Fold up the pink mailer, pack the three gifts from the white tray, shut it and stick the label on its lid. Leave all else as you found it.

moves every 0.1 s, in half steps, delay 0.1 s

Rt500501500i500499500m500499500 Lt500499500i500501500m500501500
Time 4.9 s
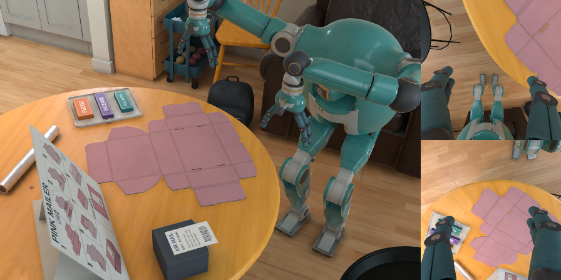C537 R499685622499600500582501443126t500425646i512574647m488574647e512659689 L568704538500600501418499558126t500575645i512426647m488426647e640658521

R500498500t500509500i500491500m500491500 L500498500t500491500i500509500m500509500
R500494500t500512500i500488500m500488500 L500494500t500488500i500512500m500512500
R500494500t500511499i500489499m500489499 L500494500t500489500i500511500m500511500
Rt500508499i500490499m500490499 Lt500492500i500511500m500511500
Rt500506500i500489500m500489500 Lt500494500i500504500m500504500
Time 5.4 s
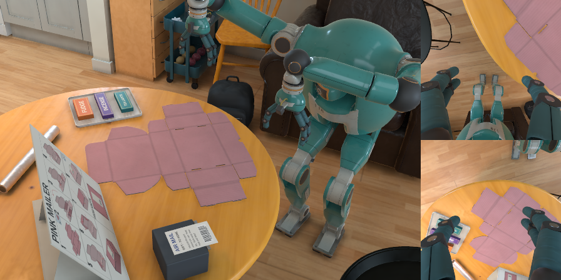C537 R499684622499600500582501443105t500438646i512560647m488560647e512658688 L568703538500600501418499558106t500562646i512439647m488439647e640658521

Rt500506500i500488500m500488500 Lt500494500i500504500m500504500
Rt500506500i500488500m500488500 Lt500500501i500502500m500502500
R500496500t500507500i500488500m500488500 L500496500t500504500i500501500m500501500
R500486500t500508500i500488500m500488500e502484502 L500486500t500499500i500502500m500502500e498496500
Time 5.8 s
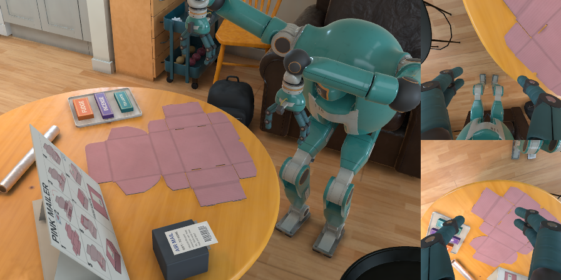C537 R499684622499600500582501443083t500446646i512546646m488546646e512658688 L568703538500600501418499558097t500558647i512444647m488444647e640658521

R502470502t500509500i500488500m500488500e506466504 L500470502t500493500i500505500m500505500e498486502
R502458502t500509500i500488500m500488500e510448507 L500456502t500479500i500515501m500515501e498474504
R500448500498500500500t500509500i500488500m500488500e515432507 L500446500498500502500t500499499i500501500m500501500e500466506
R500446500t500509500i500488500m500488500e519426508 L500446500i500496500m500496500e499462508
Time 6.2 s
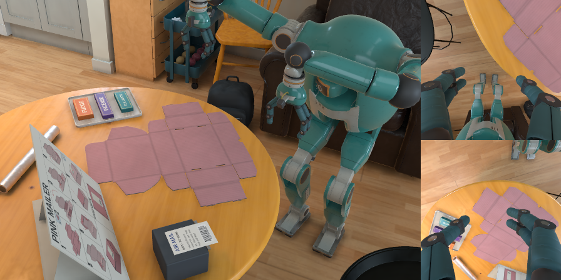C537 R499677622499600500582501443059t500456646i512532647m488532647e514647689 L568695538499600500418499558077t500547647i512453647m488453647e640652522

R500452500500500502500t500512500i500495500m500495500e517432507 L500454500i500493499m500493499e499462508
R500458500t500512500i500495500m500495500e518432505 L500458500e499462508
R500458500t500512500e521428508 L500458500e501460508
R500460502t500503499i500496499m500496499e523428508 L502460500e501462508
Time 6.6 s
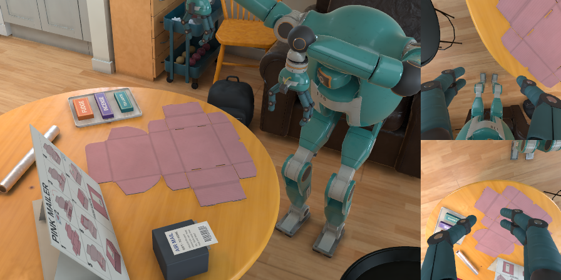C537 R499666622498600500582501443036t500470646i512523647m488523647e519631691 L568684538499600500418499558092t500555645i512446647m488446647e640644524

R500462502t500511496i500489497m500489497e526424506 L500460500e501462510
R498466500t500505500i500499500m500499500e530418502 L500468500e501464510
R498476498t500508499i500496499m500496499e528420500 L500480498500500498500e501470508
R498494498500500498500t500498502i500505502m500505502e520446498 L500498498502500498500
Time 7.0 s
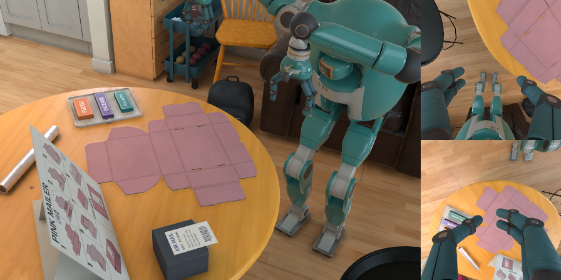C537 R499658622499600500582501443022t500478644i512517645m488517645e525613691 L568676538499600500418499558092t500555645i512446647m488446647e640636526

Rt500499501
Rt500498501
hold
hold
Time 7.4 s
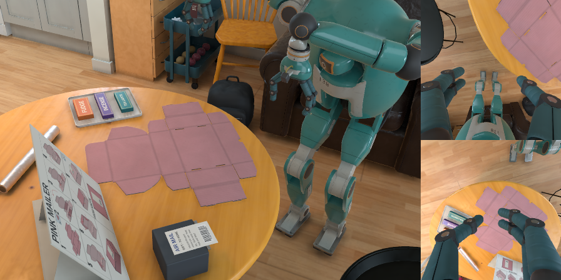C537 R499658622500600500582500443026t500478645i512521647m488521647e526611691 L568677538500600501418499558092t500555645i512446647m488446647e640636526

L500498500
B502502494
B507505483
B512508471
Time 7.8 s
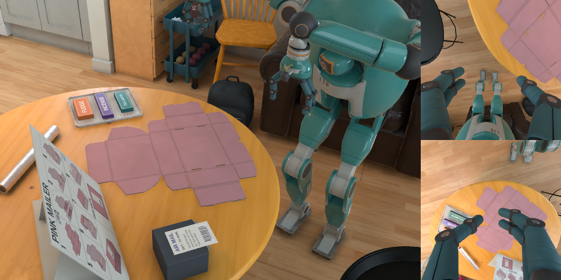C537 R499658623500600500582500442026t500478645i512521647m488521647e527611692 L567676539500600501419499559092t500555645i512446647m488446647e637636525

B517512459
B521515448
B525516440
B528518433
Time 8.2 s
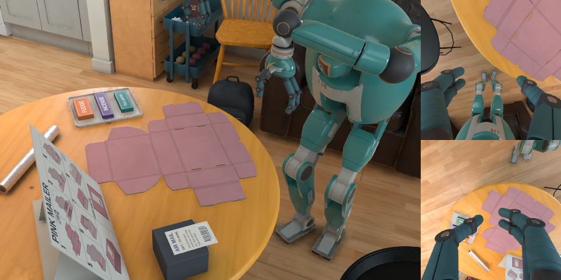C537 R497658634499600500573500432026t500478645i512521647m488521647e535611699 L553676540500600501428499569092t500555645i512446647m488446647e619636517

B529519428
B530520426
B531520426
B530520427
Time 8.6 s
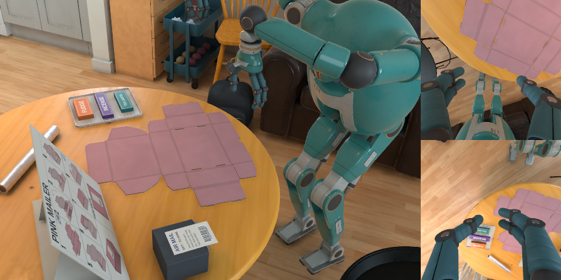C537 R497658651499600500556500417026t500478645i512521647m488521647e549611706 L531676547500600501445499583092t500555645i512446647m488446647e590636510

B528518432
B525516438
B522514446
B518512456
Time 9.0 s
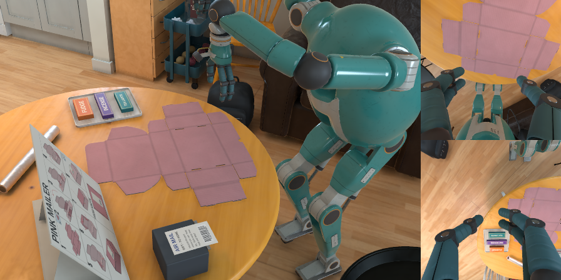C537 R500658666500600500538500408026t500478645i512521647m488521647e562611710 L513677558500600501463499593092t500555645i512446647m488446647e564636510

B513509468
B508506480
B503503492
hold
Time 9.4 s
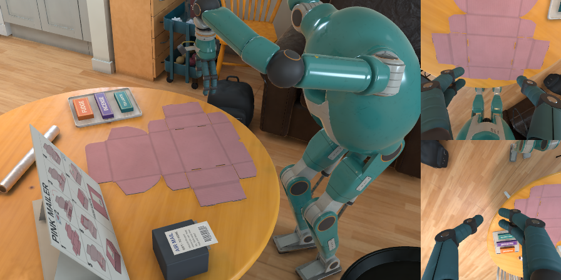C537 R502658672500600500530500405026t500478645i512521647m488521647e566611710 L505677564500600501471499596092t500555645i512446647m488446647e555636510

hold
hold
hold
hold
R500502502
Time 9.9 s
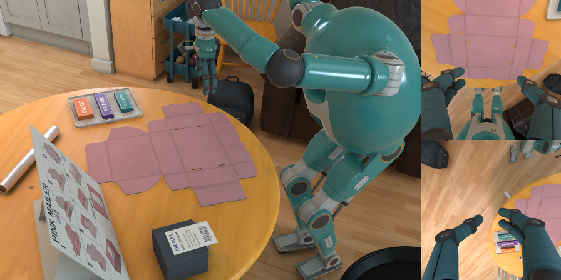C537 R503658672500600500530500405026t500478645i512521647m488521647e566611710 L506676564500600501471499596092t500555645i512446647m488446647e555636510

R500506504
R500512506498500500500
R499518510496502500500
R499526512496502500500
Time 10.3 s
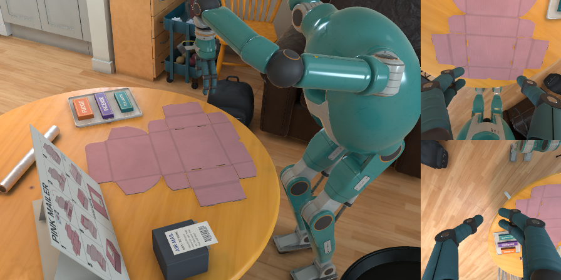C537 R502660674500600499529499404026t500478645i512521647m488521647e566614712 L506676564500600501471499596092t500555645i512446647m488446647e555636510

R497534512496500500500
R495540508494498500500
R496548502492498499500
R496556494492496499500e486548521
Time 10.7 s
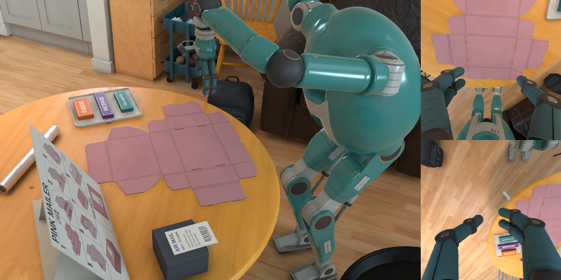C537 R502669676500600494530494405026t500478645i512521647m488521647e565622718 L506676564500600501471499596092t500555645i512446647m488446647e555636510

R493560483492494499500e479554516
R492566471492490497500
R493568455494486500500e463564505
R495568439494482500500e458566499
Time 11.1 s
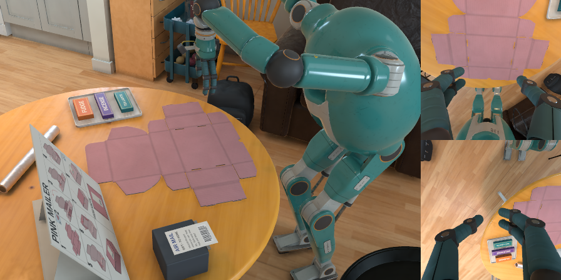C537 R500683670502599489536489408026t500478645i512521647m488521647e559636720 L506676564500600501471499596092t500555645i512446647m488446647e555636510

R496566421494478502500e447564486
R499562406494472502500e442560475
R504554392496468504500e435554463
R509546382497466508500e432544451
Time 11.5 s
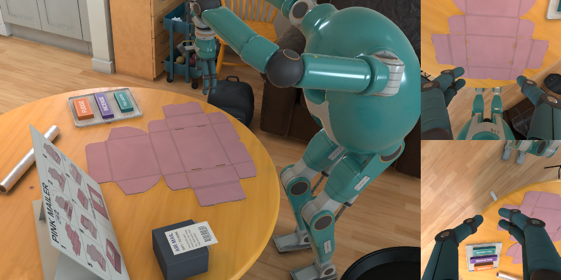C537 R500697650503599485555486417026t500478645i512521647m488521647e545649715 L506677564500600501471499596092t500555645i512446647m488446647e555636510

R516536375497462510500e432534443
R524528369499458512500e429524428
R534524370501458514500e432514421
R540514375503456518500e438500417
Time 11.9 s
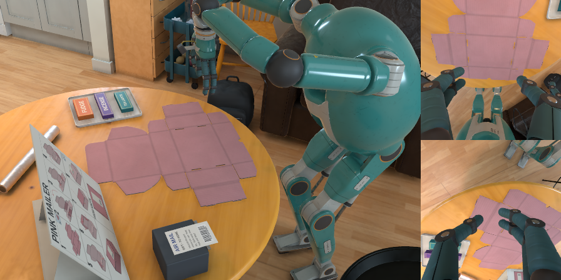C537 R505704622499599486578492438026t500478645i512521647m488521647e530655699 L506676564500600501471499596092t500555645i512446647m488446647e555636510

R547508383505454518500e443490409
R552504392504454520500e451480406
R555502404506456523500e459472405
R555502416506458525500e469462407
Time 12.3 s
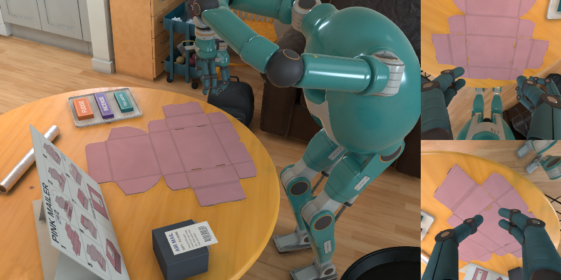C537 R516705597488599488594508468026t500478645i512521647m488521647e519651678 L506676564500600501471499596092t500555645i512446647m488446647e555636510

R552502430506458525500e479458410
R551500442508460523500e487454413
R548502453508464523500e492458421
R539500463508468523500e500456426
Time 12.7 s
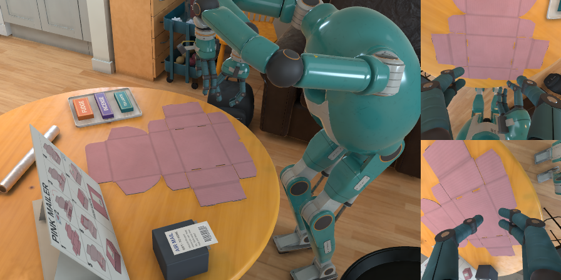C537 R526706584473596489596527499026t500478645i512521647m488521647e515641659 L506676564500600501471499596092t500555645i512446647m488446647e555636510

R534504473509472519500e503462436
R530502478507474517500e506464446
R523502486507478515500e507472454
R517500489505484512500e509472463
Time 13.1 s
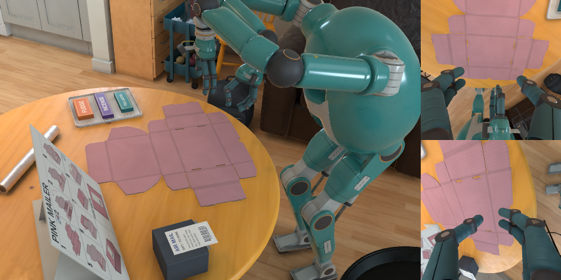C537 R533706579462592488590539519026t500478645i512521647m488521647e517634646 L506677564500600501471499596092t500555645i512446647m488446647e555636510

R513502493503488510500e508478471
R508502497504492506500e506486480
R504500498502494504500e503490492
hold
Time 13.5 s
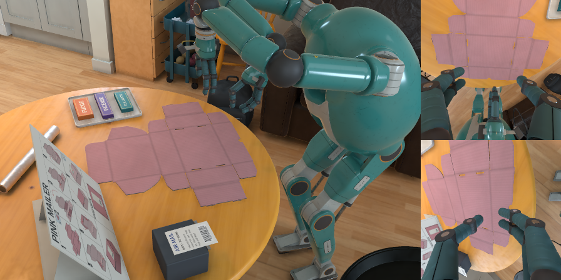C537 R535706577458590487586544526026t500478645i512521647m488521647e518630642 L506676564500600501471499596092t500555645i512446647m488446647e555636510

hold
hold
R511510483502512504500 L490538477494476504500
R525518466503526510500 L477578454489454507500
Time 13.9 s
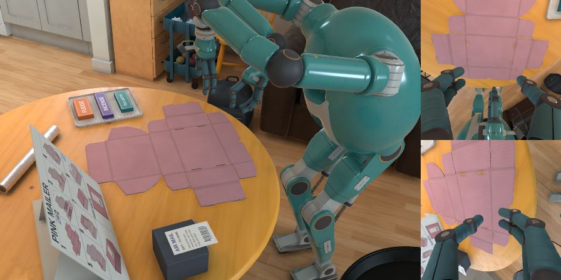C537 R536707576456589488586545523026t500478645i512521647m488521647e518630638 L505679562499600499464501593092t500555645i512446647m488446647e555637509

R531520456505528512500 L472594444487446509500
R529518456503528514500 L474590446487446511500
R529518462501526514500 L476586452489448513500
R527518468501522514500 L479578456491454513500
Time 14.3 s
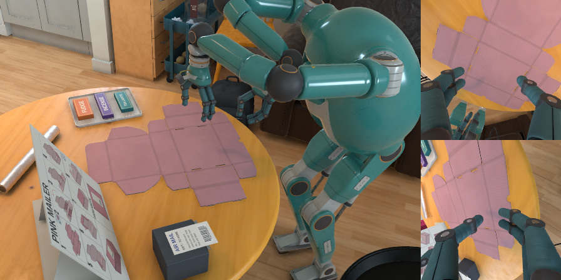C537 R542711567447585501584553506026t500478645i512521647m488521647e524635615 L499700550494599488430504571092t500555645i512446647m488446647e556646505

R518512477501514510500 L486550471493472508500
R507504488500506504500 L493522487498488504500
R500500498500502500500
L500502500
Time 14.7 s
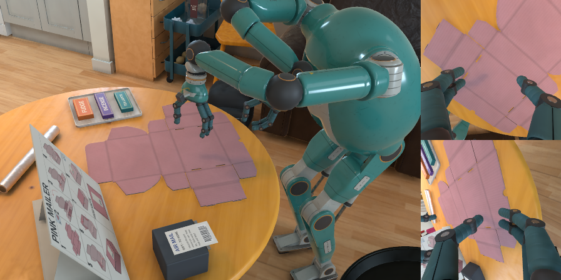C537 R544713564443582506582557501026t500478645i512521647m488521647e528637608 L497707546493599485420503560092t500555645i512446647m488446647e556649504

R502500500500500500500 L500500500
hold
R500500500
hold
R500506500 L498504500
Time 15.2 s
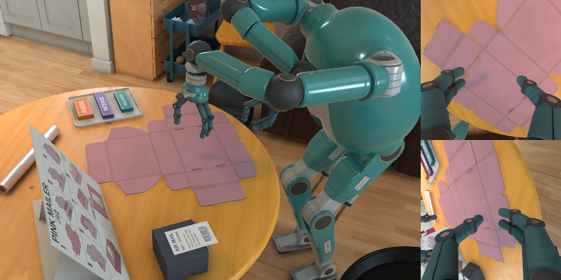C537 R544713564443582506582557501026t500478645i512521647m488521647e528637608 L497707546493599485421503561092t500555645i512446647m488446647e556649504

R500528498e503510492 L494524498500500494500
R502552494 L488548493503500488500
R503564492500502500500 L485560491505500486500
R502564494 L487564491503500484500
